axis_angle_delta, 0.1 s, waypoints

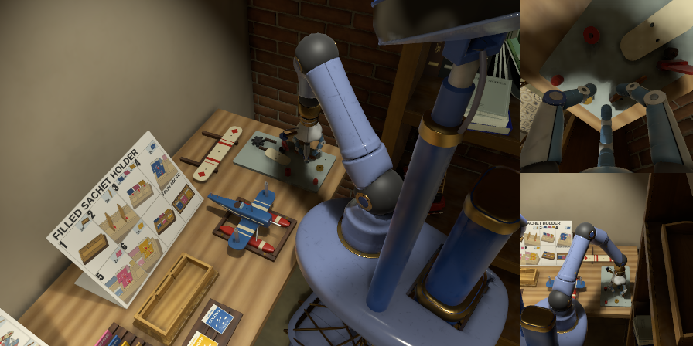R 417 -211 62, -1 0 -100, 53 -85 -1, 34, tips 0 -25 147, 22 13 147, -21 12 147. Base. Camera -171 614 1075, 48 -48 -74, -74 -67 -5

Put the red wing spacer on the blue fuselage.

position: 0.8 3.1 0.9; rotation: 0.00 0.00 1.00 15.3; thumb: 0.0 0.0 0.0; index: 0.0 0.0 0.0; middle: -0.1 0.0 0.0
base: 0.0 0.0 0.0
